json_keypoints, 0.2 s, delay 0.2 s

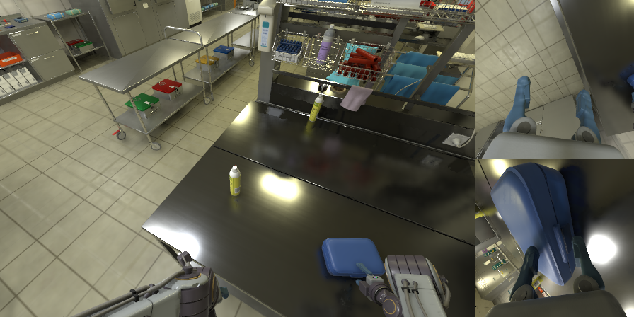R 218 -525 66, 62 -24 -74, -69 27 -67, 52. L 311 23 334, 0 0 -100, 0 -100 0, 72. Base. Camera 234 -27 912, 62 -23 -75, -35 -94 0
{"right": {"points": [143.2, -496.1, 155.3, 242.7, -535.0, 89.9, 192.9, -515.3, 41.9]}, "left": {"points": [310.8, 22.7, 453.5, 310.7, -23.3, 333.5, 310.7, 68.7, 333.5]}, "base": [0.0, 0.0, 0.000]}

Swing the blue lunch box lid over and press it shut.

{"right": {"points": [143.2, -495.8, 149.4, 242.5, -534.8, 83.8, 192.5, -515.0, 35.9]}}
